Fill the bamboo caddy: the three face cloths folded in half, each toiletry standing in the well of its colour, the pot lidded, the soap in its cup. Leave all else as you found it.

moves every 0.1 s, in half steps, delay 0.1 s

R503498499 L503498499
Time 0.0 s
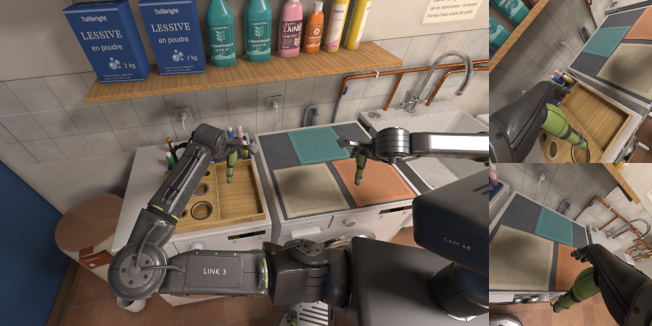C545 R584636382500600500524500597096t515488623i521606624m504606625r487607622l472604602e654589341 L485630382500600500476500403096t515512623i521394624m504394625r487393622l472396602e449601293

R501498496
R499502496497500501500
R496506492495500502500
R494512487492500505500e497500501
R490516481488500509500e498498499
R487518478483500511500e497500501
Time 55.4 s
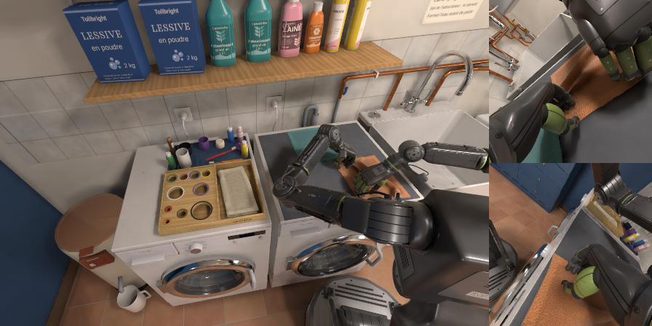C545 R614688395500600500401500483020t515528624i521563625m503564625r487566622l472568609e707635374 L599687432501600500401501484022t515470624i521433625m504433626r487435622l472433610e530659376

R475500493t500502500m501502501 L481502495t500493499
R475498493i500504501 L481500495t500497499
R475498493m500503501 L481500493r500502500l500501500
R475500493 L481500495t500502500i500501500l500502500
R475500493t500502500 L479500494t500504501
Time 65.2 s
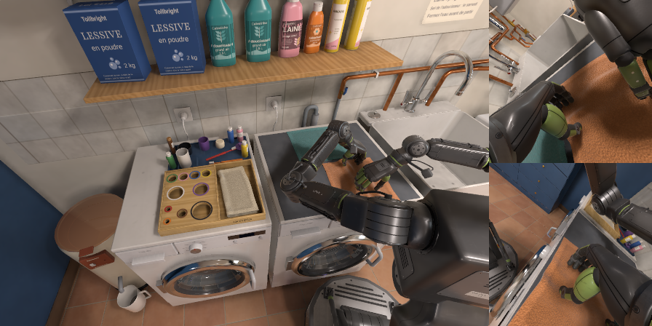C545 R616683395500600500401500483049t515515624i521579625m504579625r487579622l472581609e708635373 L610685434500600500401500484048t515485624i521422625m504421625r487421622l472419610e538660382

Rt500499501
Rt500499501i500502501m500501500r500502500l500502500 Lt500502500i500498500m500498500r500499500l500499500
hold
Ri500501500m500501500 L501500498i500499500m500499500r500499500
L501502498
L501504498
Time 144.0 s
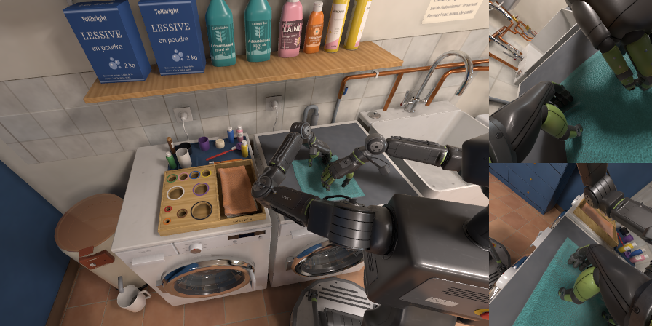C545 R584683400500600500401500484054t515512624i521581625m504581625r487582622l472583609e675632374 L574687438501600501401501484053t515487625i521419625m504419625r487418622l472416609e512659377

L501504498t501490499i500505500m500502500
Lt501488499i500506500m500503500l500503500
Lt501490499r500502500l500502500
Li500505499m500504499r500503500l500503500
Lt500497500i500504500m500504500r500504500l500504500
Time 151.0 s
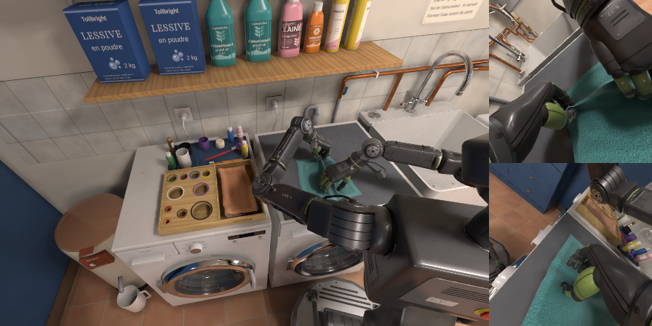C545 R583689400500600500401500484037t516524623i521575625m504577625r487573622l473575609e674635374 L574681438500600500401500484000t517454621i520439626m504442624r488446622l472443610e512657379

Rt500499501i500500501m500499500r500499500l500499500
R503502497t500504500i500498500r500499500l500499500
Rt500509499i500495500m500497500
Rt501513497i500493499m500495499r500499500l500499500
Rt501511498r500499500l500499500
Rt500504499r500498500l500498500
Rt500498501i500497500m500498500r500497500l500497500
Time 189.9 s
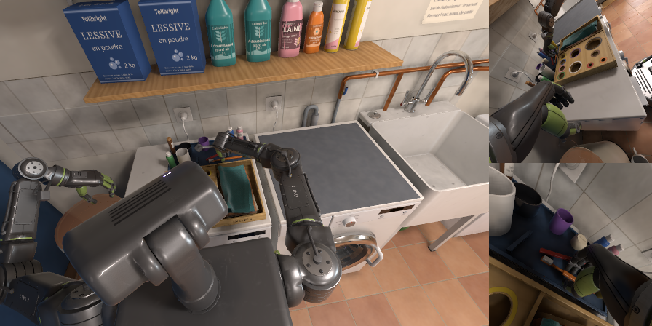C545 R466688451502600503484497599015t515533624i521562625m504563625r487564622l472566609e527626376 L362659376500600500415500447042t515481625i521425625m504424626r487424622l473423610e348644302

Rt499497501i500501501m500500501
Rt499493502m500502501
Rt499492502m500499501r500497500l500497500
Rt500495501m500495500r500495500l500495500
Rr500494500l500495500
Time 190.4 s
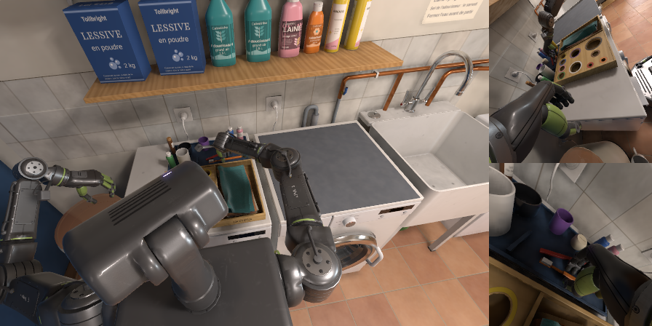C545 R466688451502600503485497599014t515533624i521563625m504562626r487562622l472564609e527626376 L362659377500600500415500447042t515481625i521425625m504424626r487424622l473423610e348644302

Rm500494500r500494500l500495500
Rm500494500r500494500l500495500
Rm500494500r500494500l500495500
Rt500501500i500497499m500499499r500498500
Rt500508498i500494499
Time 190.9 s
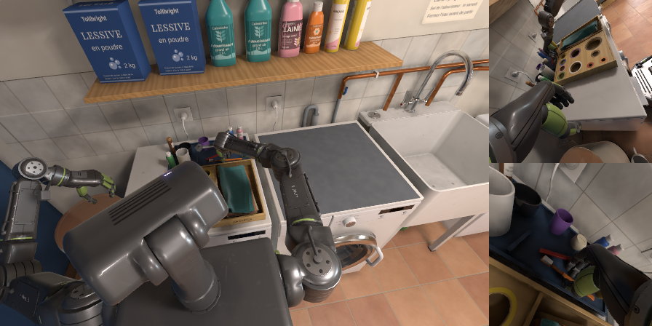C545 R466688452502600503485497599012t515532624i521563626m504554626r487553622l472556609e527626376 L362659377500600500415500447042t515481625i521425625m504424626r487424622l473423610e348644302

Rt501514496i500492498m500499498
hold
Ri499494498m501495498r500499500l500499500
R503500499t500510497m501494498
hold
Ri500494498r500499500
R503494499
R503486499
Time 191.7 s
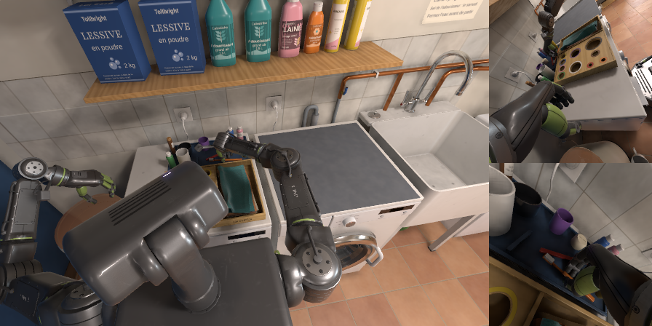C545 R466688451502600503485497599006t516536623i521558625m504555625r487553622l472554609e527626376 L362659377500600500415500447042t515481625i521425625m504424626r487424622l473423610e348644302

R501474498499500502500
R501466496
R499464496501500503500
R500462494501500504500
R501462492498500506500
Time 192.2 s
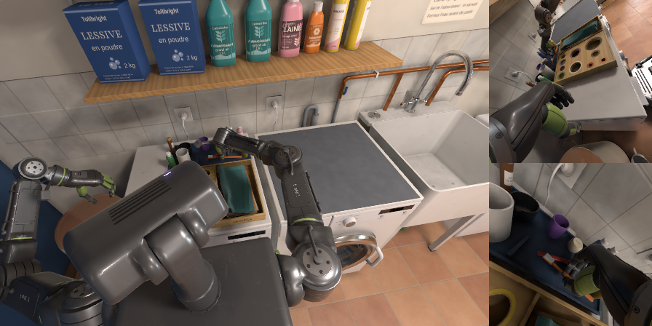C545 R465681451500600503485497599002t516538623i521556624m504554625r487552622l472554609e529622376 L362659377500600500415500447042t515481625i521425625m504424626r487424622l473423610e348644302

R499462491t501505499r500499500l501499500e503476499
R497464490499500504500t499492503i500505502m499502502
R498468489499500504500t499496503i500501502m499500502l500499500
R501478492t499498502l500499500
Rt500502501i500496500m500498500
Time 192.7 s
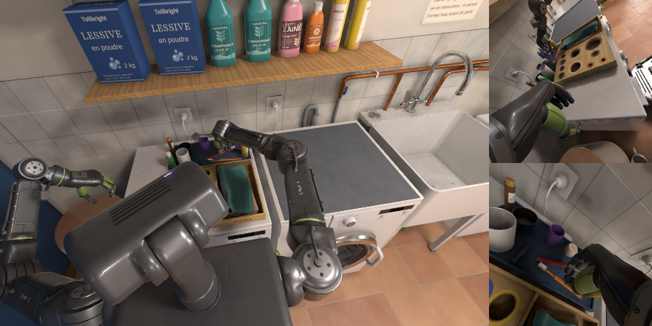C545 R464672449496600502485498599001t515538624i521557625m504552626r487551622l472553609e531617376 L362659377500600500415500447042t515481625i521425625m504424626r487424622l473423610e348644302

Rt500504501i500495500
Rt500503500
Rt501506498i500497499m500498499
Rt501511495i500494497m500497498
Rt502515494i500492497m501496498
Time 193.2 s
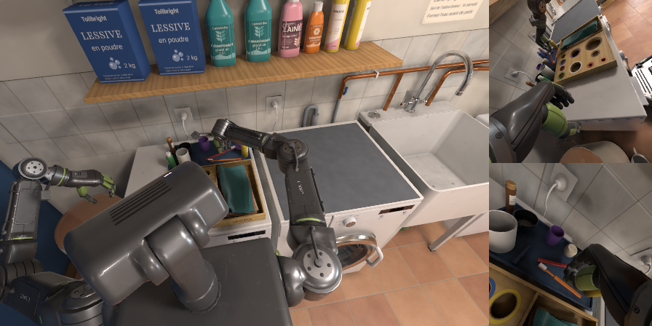C545 R464672449496600501485498599000t515542624i521553625m504550625r487551622l473553609e531617376 L362659377500600500415500447042t515481625i521425625m504424626r487424622l473423610e348644302

Rt501511496i499496499m501496498
Rt500495502i499512503m501491490r501495496l501499499
Rt500473504i498532503m502487472r503485480l506490492
Rt498458503i498541501m501492458r503484459l510482473
Rt498455498i496539496m500501461r502494453l506487459
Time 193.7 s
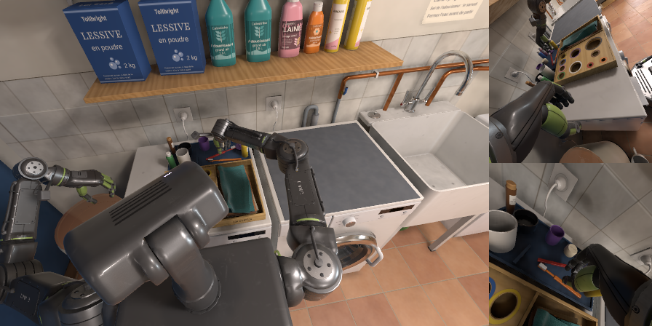C545 R464672449496600501485498599022t515522628i520581629m505537597r490536600l479542599e531617376 L362659377500600500415500447042t515481625i521425625m504424626r487424622l473423610e348644302

Rt500468496i495525495m501506478l501498463
Rt501482496l499503479
Rm501502498
Rm500501499r500501499l500500498
Rl500500498
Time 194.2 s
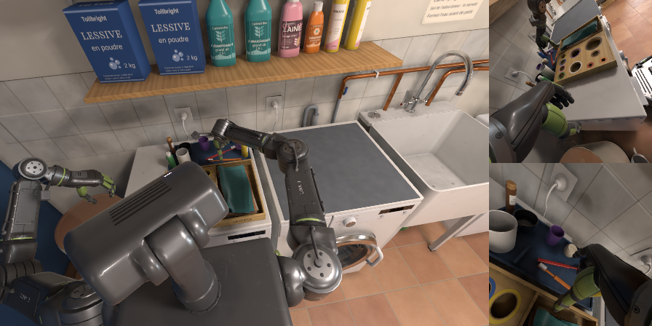C545 R464672449496600501485498599071t515489623i515606624m506544575r491539569l480538562e531617376 L362659377500600500415500447042t515481625i521425625m504424626r487424622l473423610e348644302

R503500499500502500500t500511501i500484500r499502498l499501497
R504504499500504500500i500482498
R506508500499506497500t500513500i500485495
R508510501499508497500t500509496i501486483
R508510501499508497500t500511490i501488486
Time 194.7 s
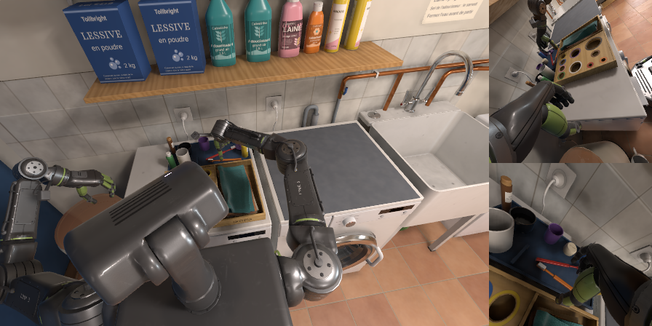C545 R465674449498600501489499599045t515503624i515584618m506544574r490540566l478539559e529618376 L362659377500600500415500447042t515481625i521425625m504424626r487424622l473423610e348644302

R508510501499508497500t501512484i502490490
R506510500499508497500t501510486i502491498
R506510500499508497500t501511491i501489500
R506506500t501511497i500495500
Rt501511499i500495500
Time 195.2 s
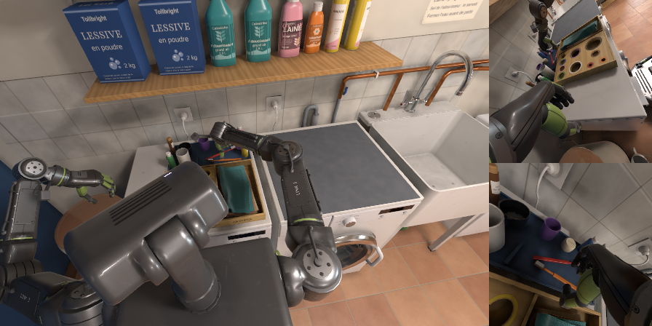C545 R466677450500600500496500600019t517521607i517567608m506544574r490540566l478539559e527619376 L362659377500600500415500447042t515481625i521425625m504424626r487424622l473423610e348644302

Rt500501500i501497499r500500499
Rt500503498i502491496m500500498r500500497l501500498
Rt500501500i500499500m501500500r500500499l501500500
Rt500503500m500500501r500500501
Rt500502500i499502501m500500501
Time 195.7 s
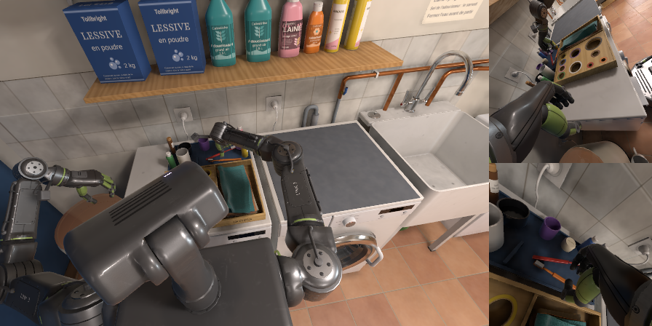C545 R466677450500600500496500600011t517527606i518563607m507543574r490540565l479539559e527619376 L362659377500600500415500447042t515481625i521425625m504424626r487424622l473423610e348644302

Rt501507497i501494497m500500498r500500499l500500499
Rt501502500i500501500m499500500r501500500l500500501
Rm500500501r501500500
Ri499504502r500500501l500500501
hold
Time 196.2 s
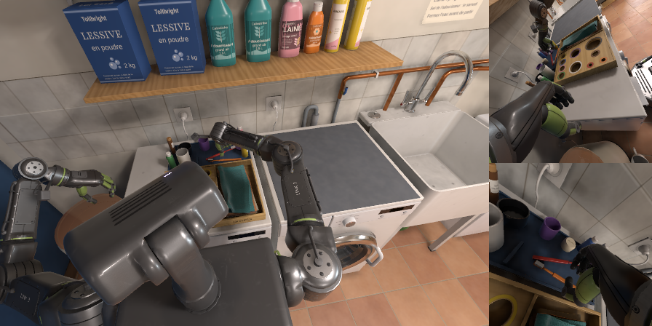C545 R466677450500600500496500600009t518530606i517565608m506543575r490540566l479539560e527619376 L362659377500600500415500447042t515481625i521425625m504424626r487424622l473423610e348644302

hold
hold
R503498499
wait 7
Rt500499501i500501502
Rt500493509i498509511
Rt501481517i497524517
Rt501467516i498533513
Rt500469509i500527505
Rt498477501
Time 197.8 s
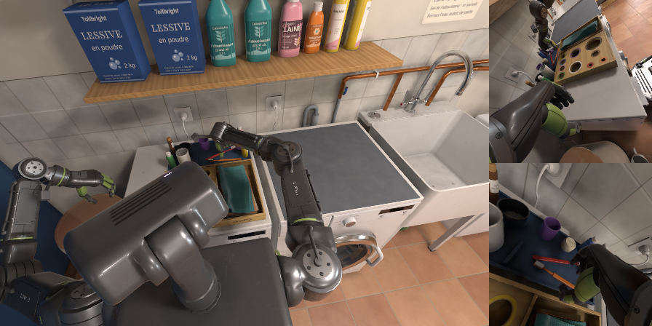C545 R466677450500600500496500600049t519504625i514594625m506544575r490540566l479539560e527619376 L362659377500600500415500447042t515481625i521425625m504424626r487424622l473423610e348644302

Rt496489498i500507499
hold
hold
R501496498t499513501i500488501
R497496497t500511501
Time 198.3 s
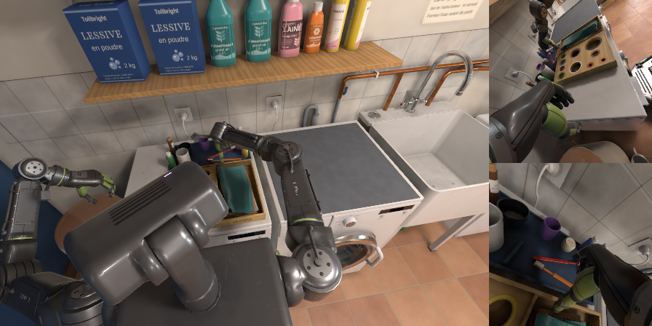C545 R466677450500600500496500600070t515488623i515603624m506544575r490540566l479539560e527619376 L362659377500600500415500447042t515481625i521425625m504424626r487424622l473423610e348644302

R495498496t500514500i500488500
R492498497t500511500i500490500
R490498498t500513500i500488500
R488496498t500514500i500488500
R489496496t500512500i500489500
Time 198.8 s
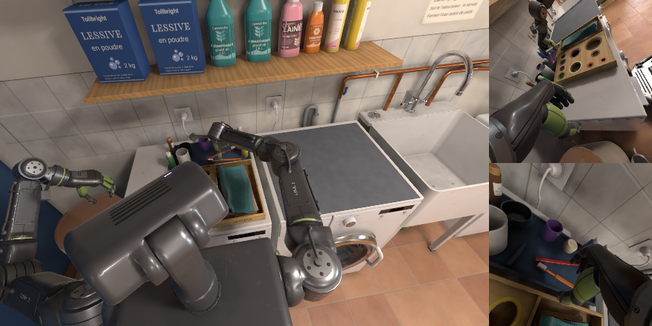C545 R464677450500600500496500600038t515510624i515582626m506544575r490540566l479539560e524620376 L362659377500600500415500447042t515481625i521425625m504424626r487424622l473423610e348644302

R489498496t500510500i500488500
R491498497t500509500i500488500
R490498498t500509500i500488500
R488498498t500510500i500494500
R489498496t501500500
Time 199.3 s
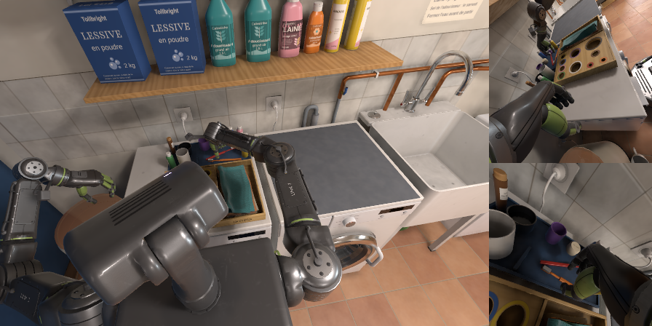C545 R460676450500600500496500600016t515524624i515566626m506544575r490540566l479539560e521620376 L362659377500600500415500447042t515481625i521425625m504424626r487424622l473423610e348644302

R491498497t501508498i502489497m500500498r500500499l500500499
R490498498t500503500i500498500m500500499r499500500l501500500
R490498498t500508498i501493498r500500499l500500499
R490498498t501514496i502488496m500500497r500500497l500500497
R488498498t500499501i500503501m500500501r500500501l500499500
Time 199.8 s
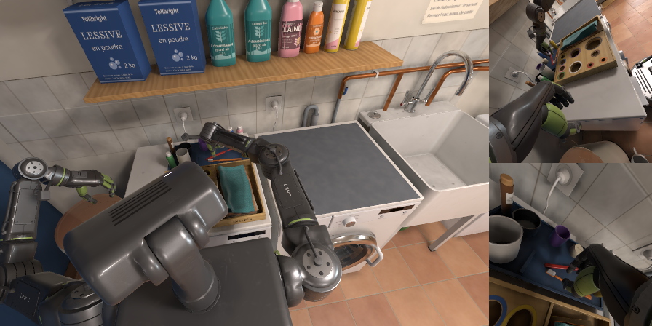C545 R456677450500600500496500600002t515534623i516557624m506544573r490540566l479539559e516621375 L362659377500600500415500447042t515481625i521425625m504424626r487424622l473423610e348644302

R489500496r500500501l500500501
R491502497
R492504499
R492504499
R492502499
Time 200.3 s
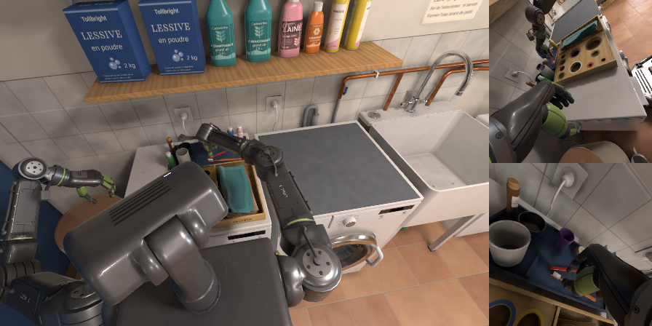C545 R453678450500600500496500600006t515532625i516561626m507544574r490540566l478539560e512622374 L362659377500600500415500447042t515481625i521425625m504424626r487424622l473423610e348644302

R494500498
R499500497
hold
hold
hold
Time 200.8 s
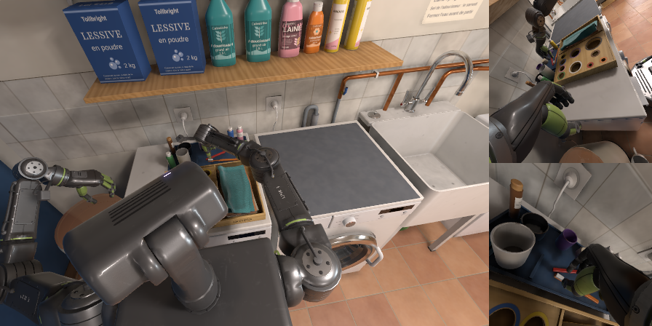C545 R451678450500600500496500600006t515532625i516561626m507544574r490540566l478539560e510623374 L362659377500600500415500447042t515481625i521425625m504424626r487424622l473423610e348644302

R503506497
R503512497
R503514499e492522497
R501514498e491522497
R503516497e494516498
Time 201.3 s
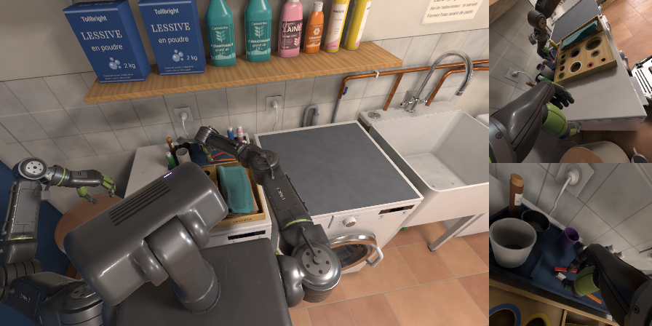C545 R451682450500600500496500600006t515532625i516561626m507544574r490540566l478539560e510626374 L362659377500600500415500447042t515481625i521425625m504424626r487424622l473423610e348645302

R503512497
R503508497
hold
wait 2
R501500496
R499504496
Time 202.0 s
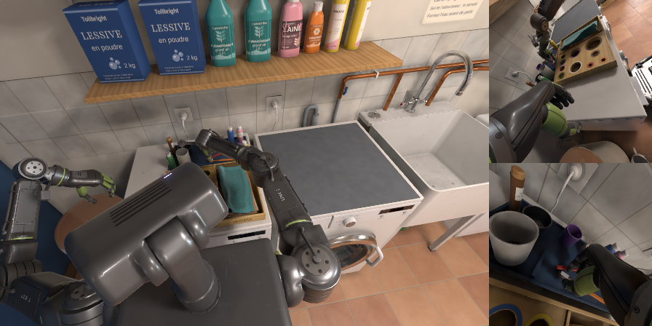C545 R451684450500600500496500600006t515532625i516561626m507544574r490540566l478539560e510627374 L362659377500600500415500447042t515481625i521425625m504424626r487424622l473423610e348645302

R499506496
R501506496t500507500i500494500
R503504492
R503502491t500507500i501494500
R505502493t500502499e500512500
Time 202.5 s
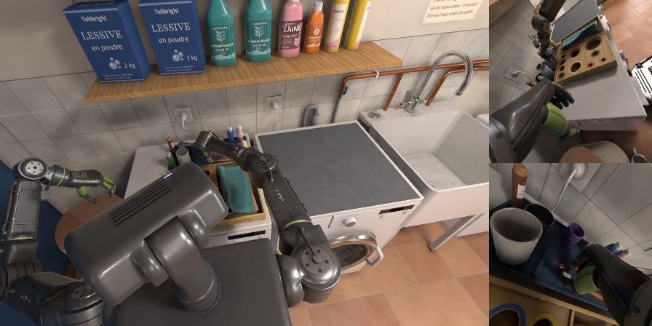C545 R451686449500600500496500600000t515536625i516558626m507544574r490540566l478539560e510628374 L362659377500600500415500447042t515481625i521425625m504424626r487424622l473423610e348645302

R505502493t500506498i501493498m500500499r500500499l501500499e501518498
R504502495t500508497i501491496m500500497r500500497l501500497
R503502497
Rt501509497i501491497m500500497r500500497
Rm500500497r500500497l500500498
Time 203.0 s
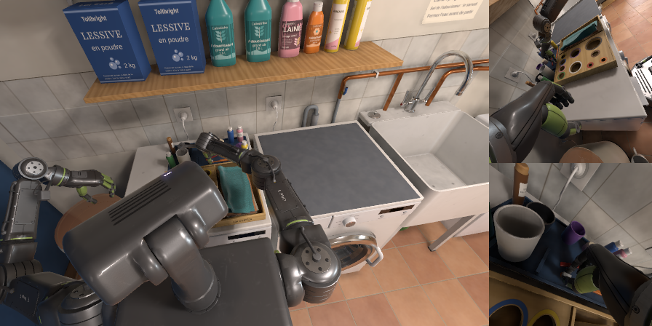C545 R451687448500600500496500600000t515537625i516556625m507544572r490540563l479539557e511630374 L362659377500600500415500447042t515481625i521425625m504424626r487424622l473423610e348644302

R503500499m500500497l500500498
Rm500500497r500500497l500501498
Rm500500497l501501498
hold
Rm500500497r500501498l500501498
hold
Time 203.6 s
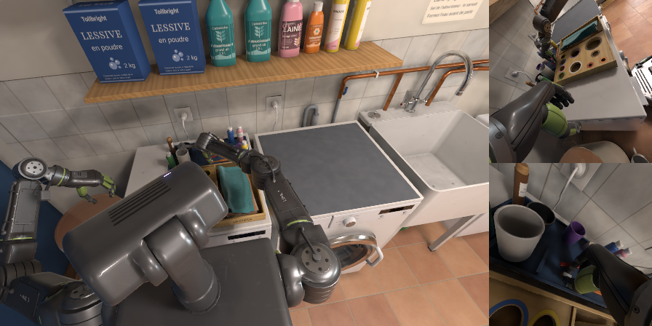C545 R451687448500600500496500600000t515537624i516556626m507544566r490540559l479541553e511630374 L362659377500600500415500447042t515481625i521425625m504424626r487424622l473423610e348644302

hold
R503494497501500503500t502509498m500501499r500502499
R503486497501500504500
R503478499500500506500
R501472498499500508500
R501472496500502511500
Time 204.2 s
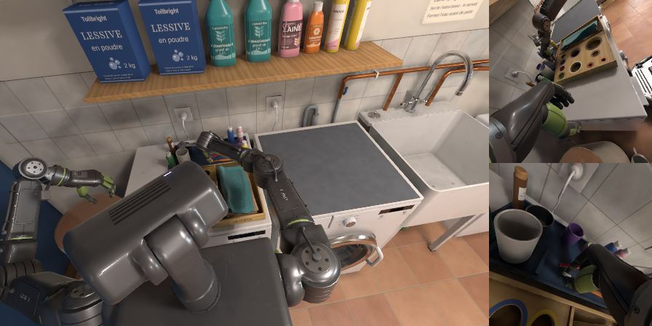C545 R451684449496600500496500600000t515537625i516556626m507545564r490542557l478541552e514629375 L362659377500600500415500447042t515481625i521425625m504424626r487424622l473423610e348644302

R501476496500502513500
R503478497500500513500
R503476499500500513500
R501478496498498512500
R503480497498498512500
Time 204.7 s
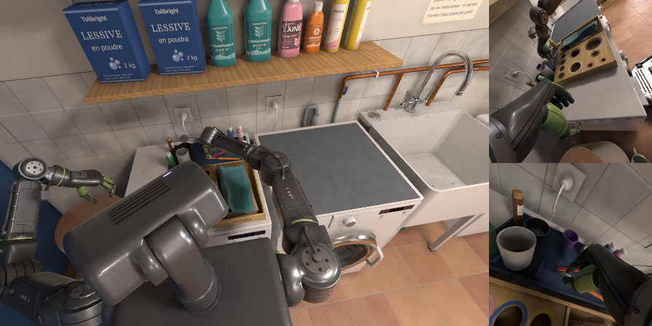C545 R450678448485599500496500600000t515537625i516556626m507545564r490542557l478541552e520628376 L362659377500600500415500447042t515481625i521425625m504424626r487424622l473423610e348644302

R503482497500500513500
R503484497500500513500
R503488497498500510500
R505492498500500506500
R503496497
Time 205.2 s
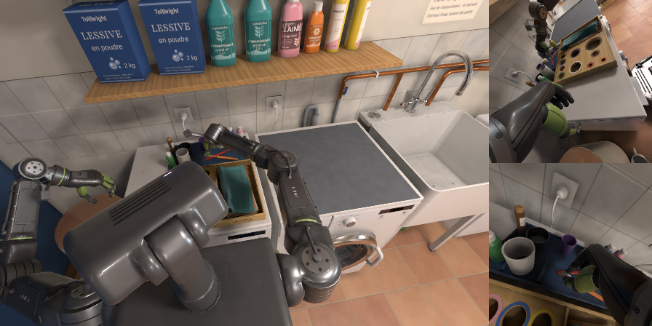C545 R450674448475597499496500600000t515537625i516556626m507545564r490542557l478541552e525628376 L362659377500600500415500447042t515481625i521425625m504424626r487424622l473423610e348644302

hold
hold
hold
R503494499501500504500
R504490499500500506500
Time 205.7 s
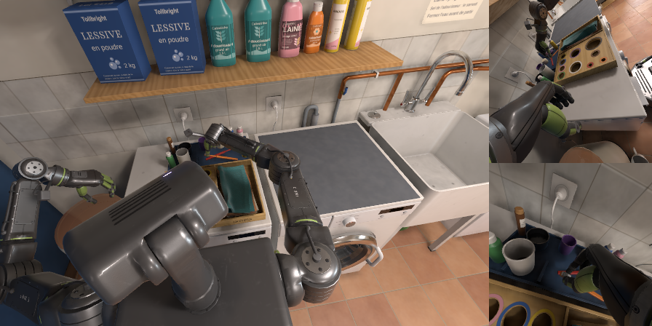C545 R450674448473596499496500600000t515537625i516556626m507545564r490542557l478541552e525629376 L362659377500600500415500447042t515481625i521425625m504424626r487424622l473423610e348644302

R507486498499500508500
R505484498498500510500e513494500
R505482498500500513500
R505478498499498515500
R507476498498498516500
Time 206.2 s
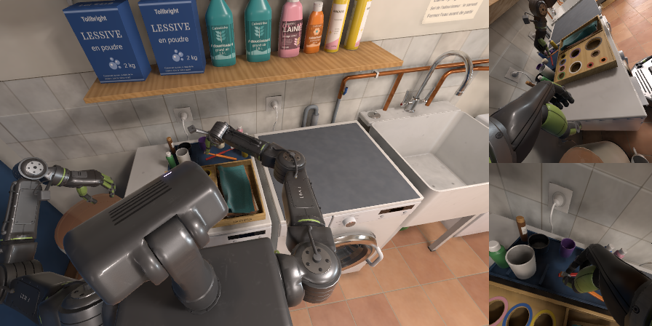C545 R450670448463593498495500600000t515537625i516556626m507545564r490542557l478541552e530628376 L362659377500600500415500447042t515481625i521425625m504424626r487424622l473423610e348644302

R507472498500498519500
R507470498499498521500
R508468496498498523500
R508464496498498525500
R507460498499498527500
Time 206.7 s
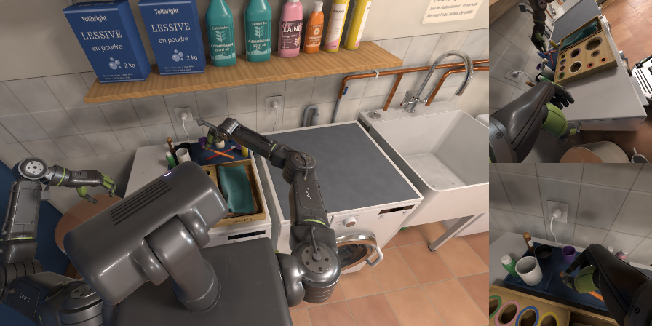C545 R451663448448585497494500600000t515537625i516556626m507545564r490542557l478541552e536630376 L362659377500600500415500447042t515481625i521425625m504424626r487424622l473423610e348644302

R506456496498498529500
R506454494496496528500
R506448494496496528500
R506448489496496528500e520504497
R507454488498496529500e523506495
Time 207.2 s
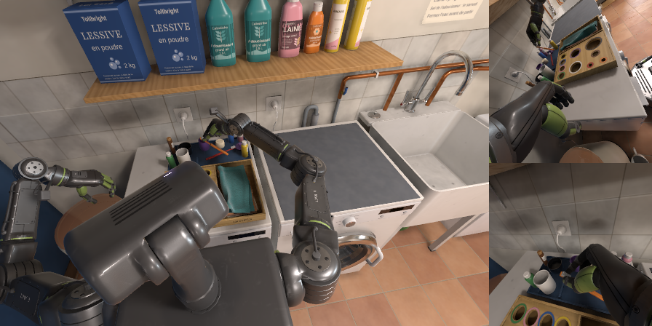C545 R451648446425566492490501600000t515537625i516556626m507545564r490542557l478541552e545632374 L362659377500600500415500447042t515481625i521425625m504424626r487424622l473423610e348644302

R505460485499496527500
R503470480496494522500
R499480472496492518500
R493486459496490516500
R485488446498490512500
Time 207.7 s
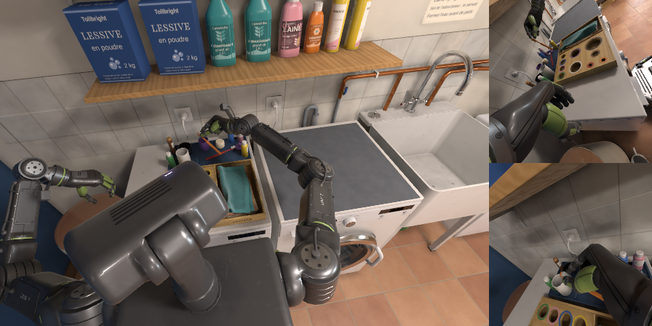C545 R450641441415551487485500599000t515537625i516556626m507545564r490542557l478541552e550635373 L362659377500600500415500447042t515481625i521425625m504424626r487424622l473423610e348644302

R478490432498490510500
R475490423498490510500
R471492415498488510500
R471492415498488512500
R472496418497490509500e506512496
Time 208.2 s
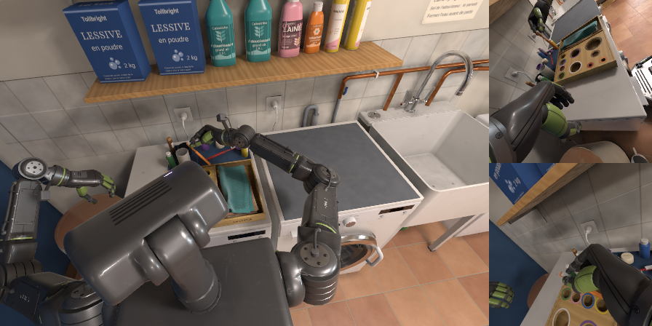C545 R441638418412541477474500597000t515537625i516556626m507545564r490542557l478541552e555641370 L362659376500600500415500447042t515481625i521425625m504424626r487424622l473423610e348644302

R473498422497490508500e503510497
R475498427498490506500
R474498429498490506500
R474498431499492504500
R476500432499492504500
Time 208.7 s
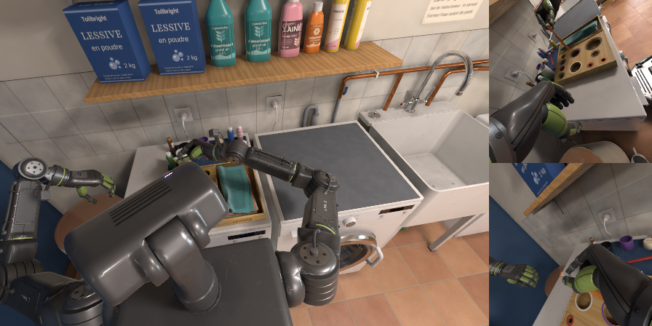C545 R433638398412536469466500594000t515537625i516556626m507545564r490542557l478541552e554645369 L362659377500600500415500447042t515481625i521425625m504424626r487424622l473423610e348645302

R476500430499492504500
R476500432499492502500
R476500436499492502500
R479502441499492504500e481514500
R481502446499492504500
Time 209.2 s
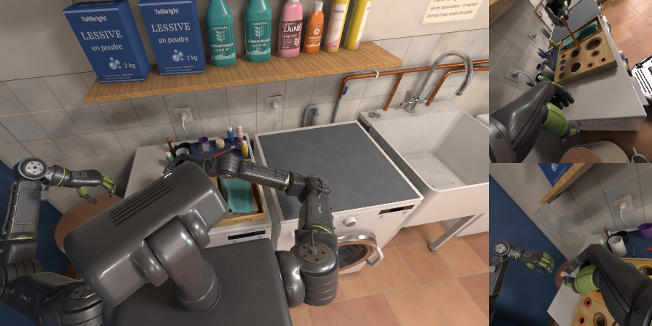C545 R426639380414533462460500591000t515537625i516556626m507545564r490542557l478541552e549651369 L362659377500600500415500447042t515481625i521425625m504424626r487424622l473423610e348645302

R483502452499494502500
R486502457499496502500
R488502462499496502500
R489502466499496502500
R491502473
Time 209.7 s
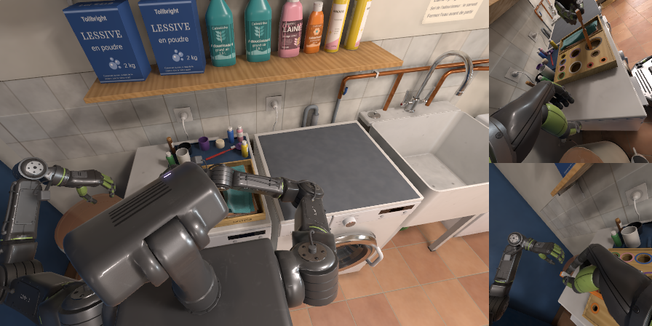C545 R421640369415531458456500590000t515537625i516556626m507545564r490542557l478541552e544656368 L362659377500600500415500447042t515481625i521425625m504424626r487424622l473423610e348645302

R493500478500498500500
R496500482
R500500489500498500500
hold
hold
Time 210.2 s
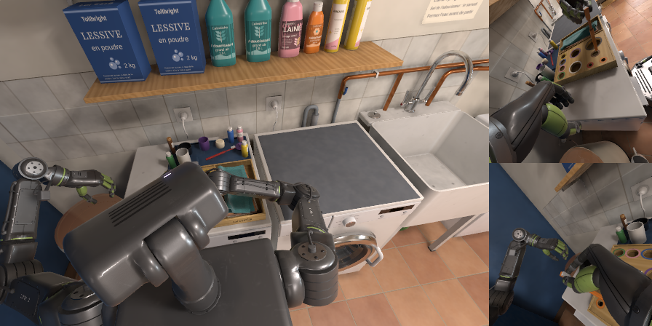C545 R420641366415531457454500589000t515537625i516556626m507545564r490542557l478541552e542657367 L362659377500600500415500447042t515481625i521425625m504424626r487424622l473423610e348645302

R503500499499500504500
R504502499495500507500
R506506502493500508500
R506510502491500512500
R506512502490500516500
